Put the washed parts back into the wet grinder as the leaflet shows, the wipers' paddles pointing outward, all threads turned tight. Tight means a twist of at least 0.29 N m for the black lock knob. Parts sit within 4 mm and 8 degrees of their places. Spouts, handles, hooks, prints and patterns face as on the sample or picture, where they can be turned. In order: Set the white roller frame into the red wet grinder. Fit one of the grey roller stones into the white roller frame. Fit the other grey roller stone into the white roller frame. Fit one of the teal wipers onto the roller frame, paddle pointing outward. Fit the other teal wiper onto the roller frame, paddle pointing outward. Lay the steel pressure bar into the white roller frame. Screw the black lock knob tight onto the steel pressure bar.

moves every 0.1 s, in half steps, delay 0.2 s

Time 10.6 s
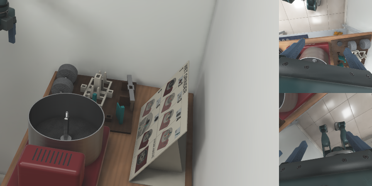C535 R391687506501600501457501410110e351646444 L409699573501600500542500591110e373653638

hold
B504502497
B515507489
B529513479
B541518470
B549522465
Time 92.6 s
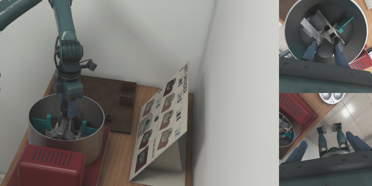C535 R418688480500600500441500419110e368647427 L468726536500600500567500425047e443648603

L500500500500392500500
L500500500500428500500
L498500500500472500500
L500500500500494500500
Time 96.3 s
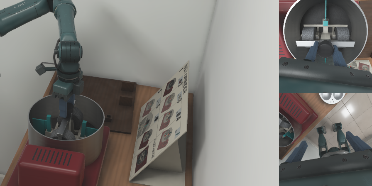C535 R418687480500600500441500419110e368647427 L468727536500600500551501586039e449666609

L504500502500524498500
hold
hold
L500500500500500500500
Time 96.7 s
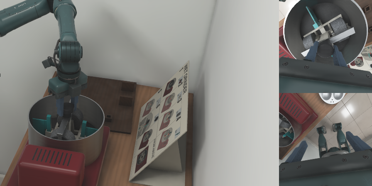C535 R418688480500600500441500419110e368647427 L468727536500600500574500567039e449666609

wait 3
L500500500500498500510
L500500500500500500509
L500500500500500500500
L500500500
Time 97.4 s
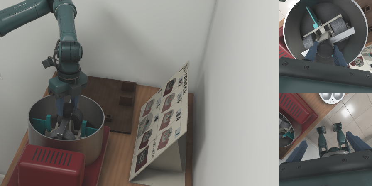C535 R418688480500600500441500419110e368647427 L468727536500600500574500567048e449666609

L500500500500496500500
L502500500500462500500
L502500502502418500500
L502500502502396500500
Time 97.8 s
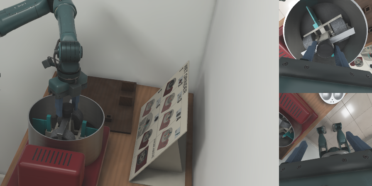C535 R418688480500600500441500419110e368647427 L468727536500600500565500576048e449665609

L500500500500388498500e498496500
L500500500500388498500
L500500500500388500500
L500500500500390500500
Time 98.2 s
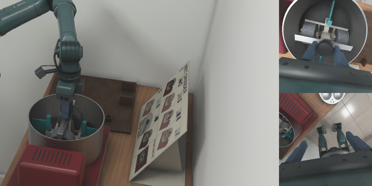C535 R418688480500600500441500419110e368647427 L468727536500600500490500600048e448664608

L500500500500388500500e498494498
L500500500500390500500
L500500500500390500500
L500500500500388500500
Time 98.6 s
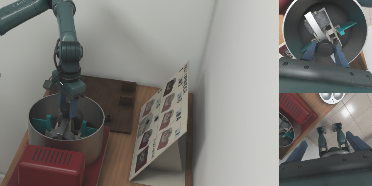C535 R418688480500600500441500419110e368647427 L468727536500600500420500560048e448662608

L500500500500390500500e498492498
L500500500502390500500
L500500500502388500500
L500500498500388498500
